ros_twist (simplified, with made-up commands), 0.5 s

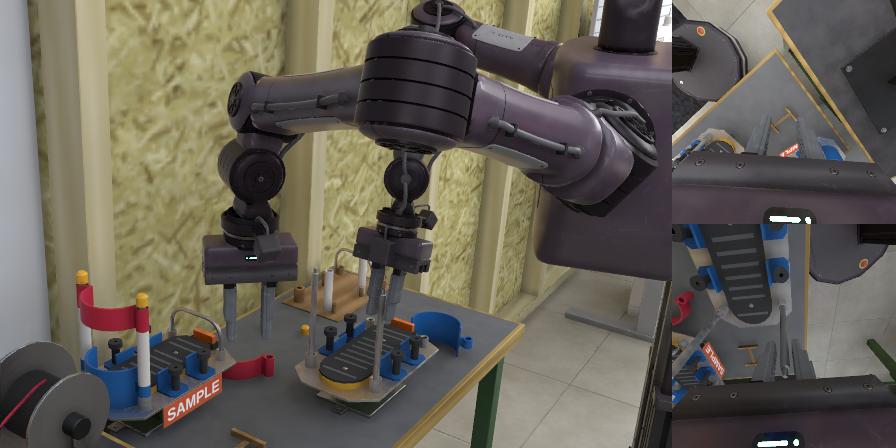R 356 27 203, 7 23 -97, -96 28 0, 19. L 465 298 278, 0 -1 -100, 87 50 0, 32. Base. Camera 114 1161 760, 26 -90 -34, -96 -29 5

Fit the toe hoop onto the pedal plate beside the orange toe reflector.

right_twist: {linear: {x: 0.015, y: -0.040, z: 0.115}, angular: {x: -0.01, y: 0.00, z: -0.07}}
right_gripper: {position: 0.033}
left_twist: {linear: {x: 0.000, y: 0.000, z: 0.000}, angular: {x: 0.00, y: 0.00, z: 0.00}}
left_gripper: {position: 0.032}
cmd_vel: {linear: {x: 0.000, y: 0.000}, angular: {z: 0.000}}
